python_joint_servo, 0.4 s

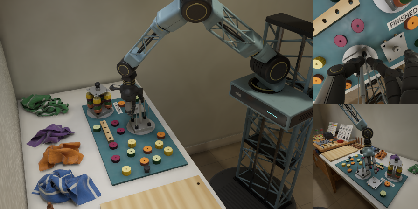R joints 13 46 -31 105 26 37 78, 565 -405 100, -8 -8 -99, -71 -69 11, 3, tips 0 -14 176, 30 106 171, 0 12 179, -30 99 175. Torso joints 571. Camera 1274 897 1104, -46 -70 -55, -83 55 0
arm.servo_j([0.221, 0.801, -0.543, 1.841, 0.458, 0.647, 1.369])
arm.gripper.move(0.003)
arm.move_thumb(0.000, -0.014, 0.176)
arm.move_index(0.030, 0.106, 0.171)
arm.move_middle(0.000, 0.012, 0.179)
arm.move_ring(-0.030, 0.099, 0.175)
torso.move(0.571)

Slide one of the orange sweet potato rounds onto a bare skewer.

arm.servo_j([0.201, 0.690, -0.609, 1.817, 0.410, 0.785, 1.400])
arm.gripper.move(0.016)
arm.move_thumb(0.000, -0.022, 0.176)
arm.move_index(0.030, 0.114, 0.166)
arm.move_middle(0.000, 0.020, 0.178)
arm.move_ring(-0.030, 0.110, 0.168)
